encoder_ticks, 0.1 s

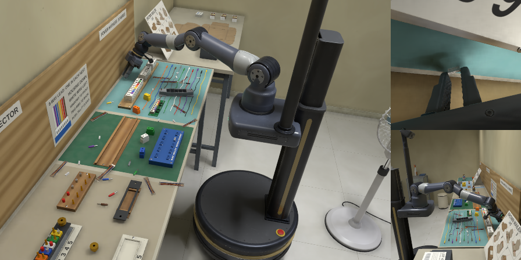R joints 27 88 14 33 66 -76, 769 -236 28, 43 34 -84, -62 78 -1, 17. Torso joints 516. Base. Camera 172 1387 922, 9 -80 -59, -98 -17 8
2355,3051,2203,2422,2804,1184,17,516,0,0,2048

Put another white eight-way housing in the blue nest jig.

2342,2972,2289,2399,2798,1221,0,517,0,0,2048
